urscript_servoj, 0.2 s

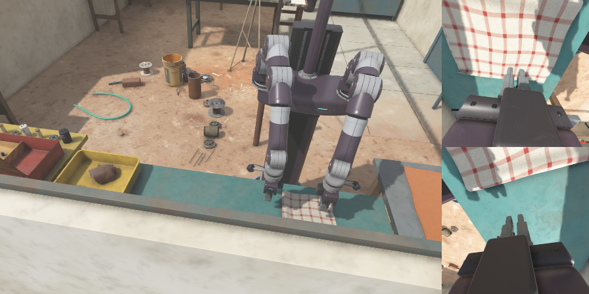R joints -11 46 48 52 0 34 -79, 500 -104 88, -1 0 -100, 100 -1 -1, 12. L joints -10 54 27 71 0 28 -80, 500 113 89, -1 0 -100, -100 1 1, 12. Torso joints 832. Base. Camera 1258 -166 1032, -72 -13 -68, -20 98 3
servoj([-0.1875, 0.8033, 0.8421, 0.9136, 0.0051, 0.5895, -1.3813]) # right
rq_move(223) # right
servoj([-0.1757, 0.9489, 0.4745, 1.2369, -0.0053, 0.4869, -1.4001]) # left
rq_move(223) # left
set_torso([0.832])
set_base([0.000, 0.000, 0.0000])

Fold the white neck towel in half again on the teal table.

servoj([-0.1841, 0.8158, 0.8343, 0.9041, 0.0074, 0.5961, -1.3864]) # right
servoj([-0.1766, 0.9606, 0.4686, 1.2249, -0.0065, 0.4951, -1.3984]) # left
set_base([-0.033, 0.029, 0.0320])
